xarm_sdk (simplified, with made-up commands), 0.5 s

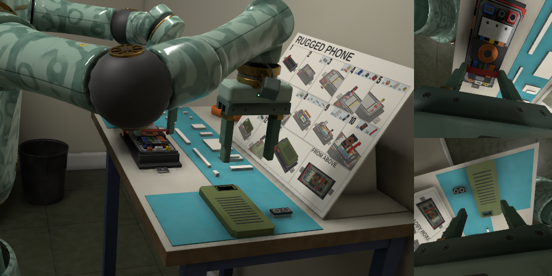R 524 -348 109, 0 0 -100, -100 -1 0, 69. L 435 -77 61, -1 1 -100, 100 7 -1, 62. Base. Camera 167 -1055 403, 35 88 -33, 94 -34 10
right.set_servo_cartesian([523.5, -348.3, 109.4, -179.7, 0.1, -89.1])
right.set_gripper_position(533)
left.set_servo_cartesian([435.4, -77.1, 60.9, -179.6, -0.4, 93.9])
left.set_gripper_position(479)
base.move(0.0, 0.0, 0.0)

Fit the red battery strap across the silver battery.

right.set_servo_cartesian([523.4, -347.6, 109.8, -179.7, 0.1, -89.1])
left.set_servo_cartesian([435.6, -79.9, 55.6, -180.2, 0.0, 91.2])
left.set_gripper_position(402)
base.move(0.0, -0.1, 0.0)
